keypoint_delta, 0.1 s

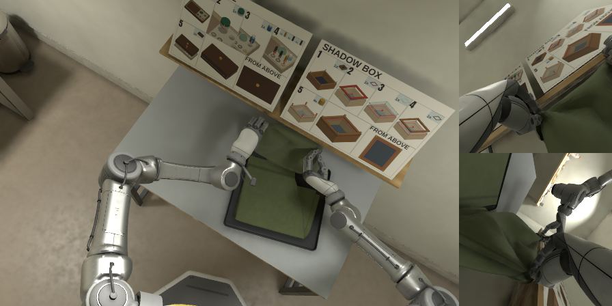R 398 1242 446, 17 8 98, -98 -2 18, 0, tips 18 49 132, 18 62 136, 5 57 134, -11 54 131. L 209 1238 545, 41 53 74, -26 85 -46, 0, tips 18 -49 132, 25 -62 136, 6 -60 135, -11 -55 131. Base. Camera 2322, 7 94 34, 100 -8 0

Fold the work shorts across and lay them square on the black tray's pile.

R500500500500499500500499500t503525487i503478491m500494497r500501500 L500500500t502475487i497520491m500508496r500500500 B500500500
